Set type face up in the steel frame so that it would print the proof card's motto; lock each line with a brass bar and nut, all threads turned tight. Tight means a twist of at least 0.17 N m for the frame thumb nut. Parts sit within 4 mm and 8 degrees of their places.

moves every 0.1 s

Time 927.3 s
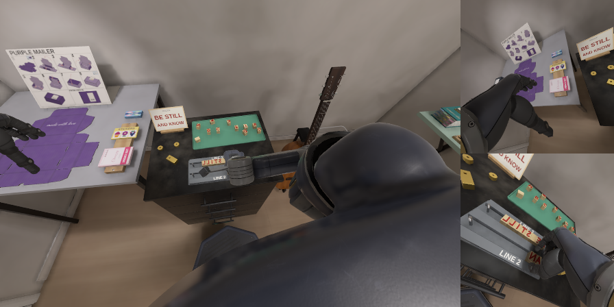C557 R499644325500600500487500599017t515524625i516570626m507543573r490542564l478539559e579600316 L382577302500600500551500414096t515512623i521394624m504394625r487393622l472396602e374569217 E469557

R509476522500495500500r500499501e517479503
R513484534500492500500r500499501e527470498
R516494543500490500500r500499501e531467492
R517500547500490500500e529469490
R517502547500490501500e522472491
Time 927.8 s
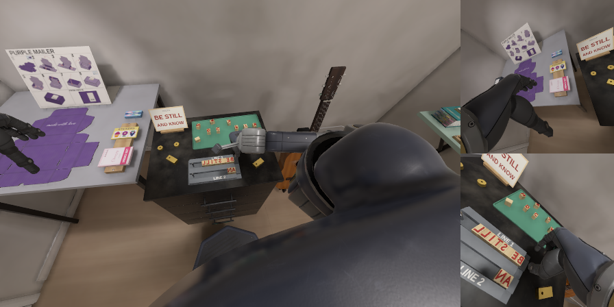C557 R505638344501600499472501596017t515524625i516570626m507544574r490540566l478539559e592585314 L382577302500600500551500414096t515512623i521394624m504394625r487393622l472396602e374568217 E469557

R517502546500489501500
R517503546501489500500
R517503546501490500500
R517504545500490501500
R514505540500491501500e498481509
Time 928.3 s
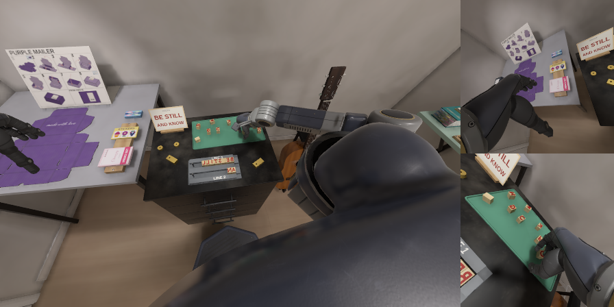C557 R515640370500600499454501589017t515524625i516570626m507544574r490540566l478539559e597572314 L382577302500600500551500414096t515512623i521394624m504394625r487393622l472396602e374568217 E469557

R511506532501493500500e495487510
R508507521501495500500e495496507
R505507511501497500500e497500504
R502505503
R500503500
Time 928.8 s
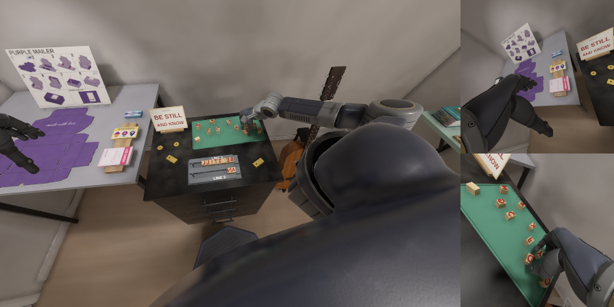C557 R518643381500600500446500584017t515524625i516570626m507544574r490540566l478539559e595569317 L382577302500600500551500414096t515512623i521394624m504394625r487393622l472396602e374568217 E469557

R500501499
hold
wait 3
R500499498
hold
hold
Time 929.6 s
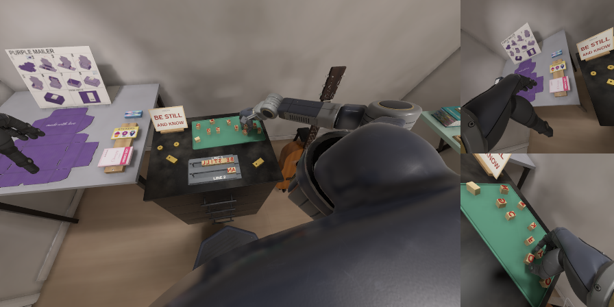C557 R518643381500600500447500585017t515524625i516570626m507544574r490540566l478539559e595569317 L382576302500600500551500414096t515512623i521394624m504394625r487393622l472396602e374568217 E469557

hold
R500506499500503500500
R501512499500506500500
R501513499
R501511499
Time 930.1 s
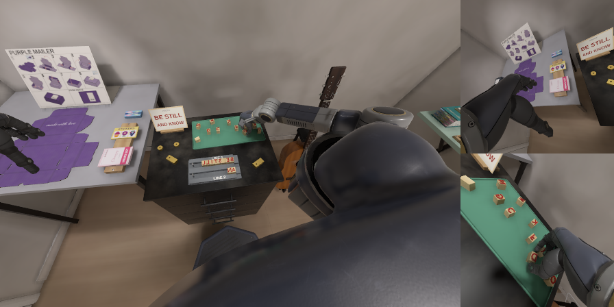C557 R518648381500600500451500587017t515524625i516570626m507544574r490540566l478539559e595573316 L382576302500600500551500414096t515512623i521394624m504394625r487393622l472396602e374568217 E469557

R500507499
hold
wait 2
Rt500506500i499493500
hold
Rt500506500i500493500
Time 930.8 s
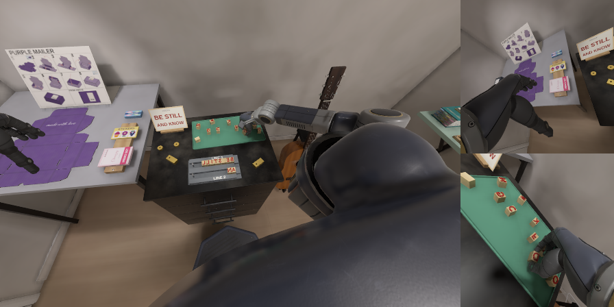C557 R518650381500600500451500587012t515528625i515566626m507544574r490540566l478539559e594575316 L382576302500600500551500414096t515512623i521394624m504394625r487393622l472396602e374568217 E469557

Rt500501499
Rt500505498i501493498r500500499
Rt501507498i501492497m500500497r500500497l501500497
R500494499i501492498
R500486499m500500497r500500497
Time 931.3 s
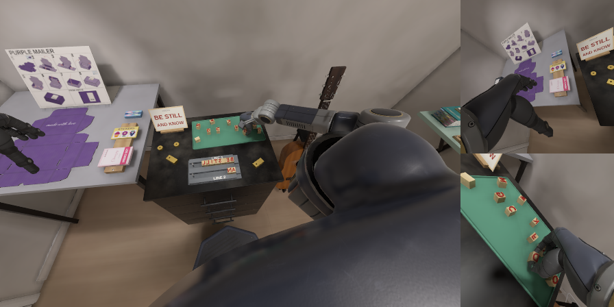C557 R518649381500600500451500587010t515528624i515563626m507544572r490540564l479539557e594574316 L382577302500600500551500414096t515512623i521394624m504394625r487393622l472396602e374568217 E469557

R499477494500501500500m500500497r500500497l500501498e503485501
R495469485500503500500m500500497l500501498
R488472473500505500500
R483484460500507500500m500500497r500501498l500501498
R480494453500508500500e497516499
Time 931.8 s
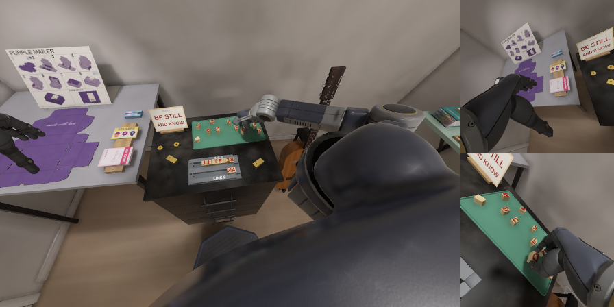C557 R513637370500600500458500591010t515528624i515563626m507544568r490540561l479540554e597571315 L382577302500600500551500414096t515512623i521394624m504394625r487393622l472396602e374568217 E469557

R479498452500509500500e492518504
R479500452499509500500e486521508
R479501452499509500500e481524511
R479502452500508500500e475527514
R479502452500508500500e468529516
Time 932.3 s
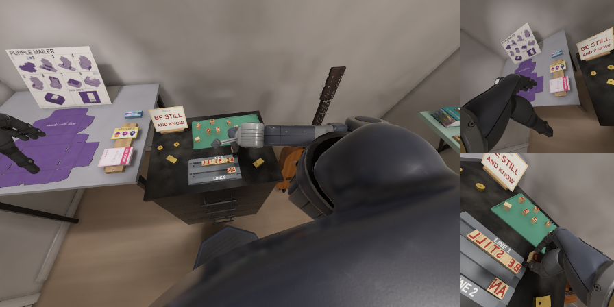C557 R502637343500600500473500596010t515528624i515563626m507544566r490541559l478541553e589584319 L382577302500600500551500414096t515512623i521394624m504394625r487393622l472396602e374569217 E469557

R481502455500508500500e463529516
R484504460500508499500e461527514
R488506469499506499500
R492506480499503500500
R496505489500502500500
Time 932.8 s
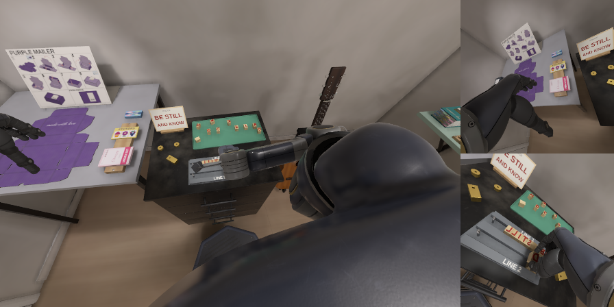C557 R494639325500600500485500599010t515528624i515563626m507544566r490541559l478541553e572597324 L382577302500600500551500414096t515512623i521394624m504394625r487393622l472396602e374569217 E469557

R499503495
R501502498
hold
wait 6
R501500500
hold
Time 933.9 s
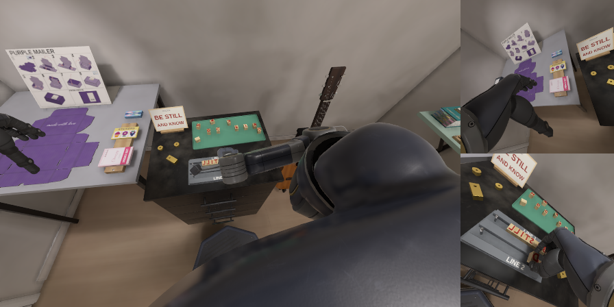C557 R493640324500600500486500599010t515528624i515563626m507544566r490541559l478541553e570598324 L382577302500600500551500414096t515512623i521394624m504394625r487393622l472396602e374569217 E469557

hold
hold
R500506500500503500500
R500512501500506500500
R501514501500505500500
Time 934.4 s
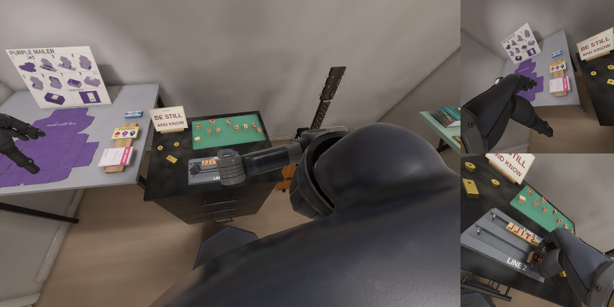C557 R493644324500600500491500600010t515528624i515563626m507544566r490541559l478541553e570600323 L382577302500600500551500414096t515512623i521394624m504394625r487393622l472396602e374569217 E469557

R501512500
R501510499
R502507500
R502504500
R502502500
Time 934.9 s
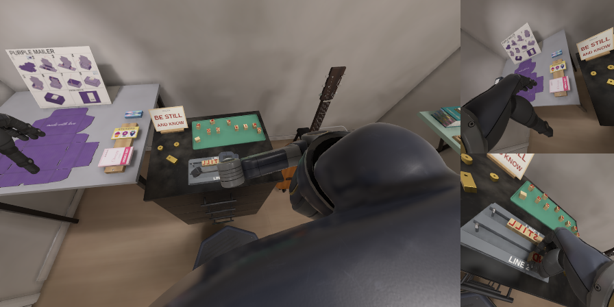C557 R494648324500600500492500600010t515528624i515563626m507544566r490541559l478541553e570601322 L382577302500600500551500414096t515512623i521394624m504394625r487393622l472396602e374569217 E469557

R502501499
R502500499
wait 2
Rt501506499i501495499
Rt500502500i500498500
Rt500499500i500501500
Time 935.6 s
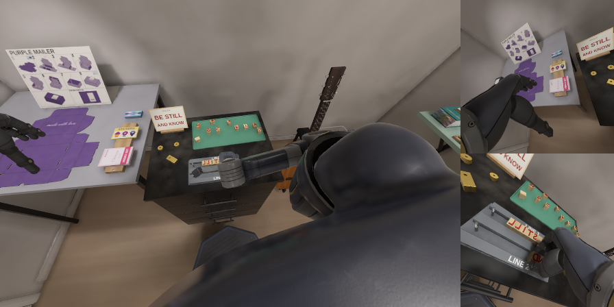C557 R494648324500600500492500600011t515528625i515563626m507544566r490541559l478541553e571601322 L382577302500600500551500414096t515512623i521394624m504394625r487393622l472396602e374569217 E469557

Rt500498500i500502500
Rt500497500i500504500
Rt500496500i499505500
Rt500496500i499508500m500499503r500500502l500500502
Rt500499499i499507499m500499505
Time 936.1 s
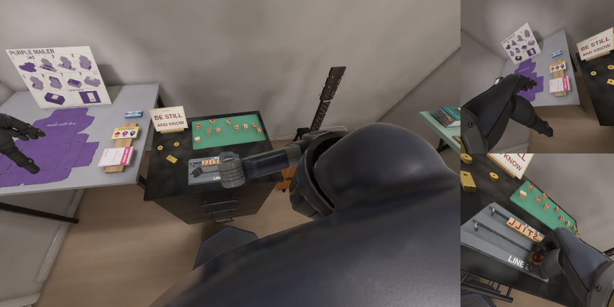C557 R494648324500600500492500600017t515523625i515567626m507544567r490541560l478541554e571601322 L382577302500600500551500414096t515512623i521394624m504394625r487393622l472396602e374569217 E469557

Rm499500505
Rt500502500m499500505r500500502l500500502
R500498499i500499500m500500502
R500490499i501497500m500500502r500500502
R499480501500501500500r500500502l500500502e494498505
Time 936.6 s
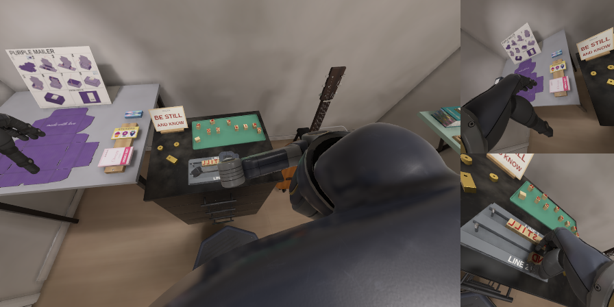C557 R494646324500600500492500600018t515524625i515571625m506543573r490541563l478541557e571601322 L382577302500600500551500414096t515512623i521394624m504394625r487393622l472396602e374569217 E469557

R491475512500509500500i500498500r500500502e479505508
R481476525500517500500m500500501r500500502e461512509
R473487534500525500500l501499501e450513509
R469498539500529500500r500499501l501498501e445496518
R467502541500531500500e446475528
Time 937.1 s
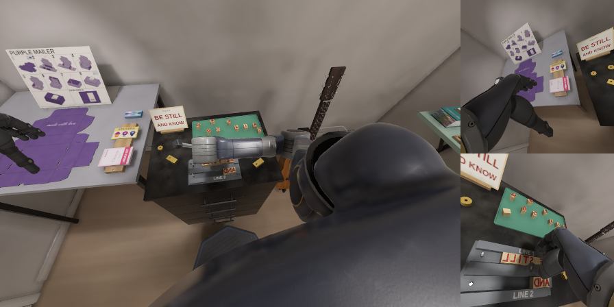C557 R483638339500600499527501596017t515524625i515570625m506543574r490541565l479540559e550603328 L382577302500600500551500414096t515512623i521394624m504394625r487393622l472396602e374568217 E469557

R466501543501531500500e446470525
R466501542501531501500e447478513
R468502540501530501500e447485503
R472504536501527500500e450487497
R476506532501523500500e453487493
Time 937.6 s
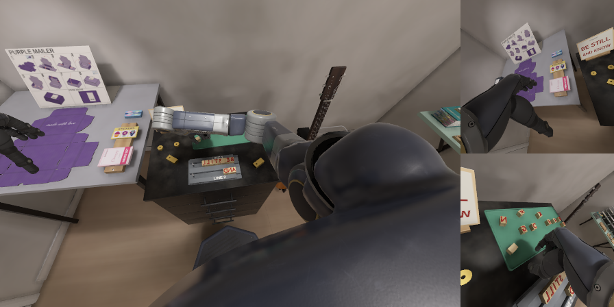C557 R464639361500600499575500566017t515524625i515570625m506543574r490540566l479539559e521591334 L382576302500600500551500414096t515512623i521394624m504394625r487393622l472396602e374568217 E469557

R483508525501518500500e463488492
R490509516501511501500
R496507508501505501500
R500504503501502500500
R502502502
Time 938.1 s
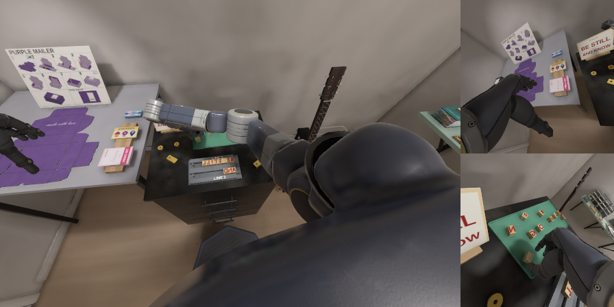C557 R458643368500600500587500550017t515524625i515570625m506543574r490540566l479539559e509587331 L382577302500600500551500414096t515512623i521394624m504394625r487393622l472396602e374568217 E469557

hold
hold
hold
R502506500500499500500
R502512501500498500500
